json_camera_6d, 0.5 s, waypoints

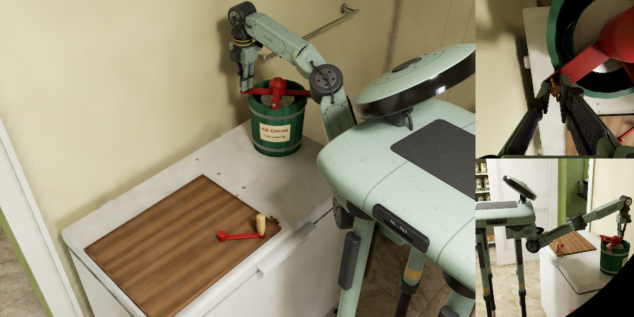R 23 -257 1650, 4 78 62, 66 45 -60, 14. Base. Camera 1067, -4 -78 -62
{"arm": {"position": [0.023, -0.257, 1.650], "rotation": [0.752, -0.433, 0.497, 0.658, 0.451, -0.603], "gripper": 0.014}, "base": [0.000, 0.000, 0.000]}

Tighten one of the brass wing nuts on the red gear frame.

{"arm": {"position": [0.024, -0.259, 1.650], "rotation": [0.960, -0.202, 0.192, 0.276, 0.589, -0.760], "gripper": 0.000}, "base": [0.000, 0.000, 0.000]}
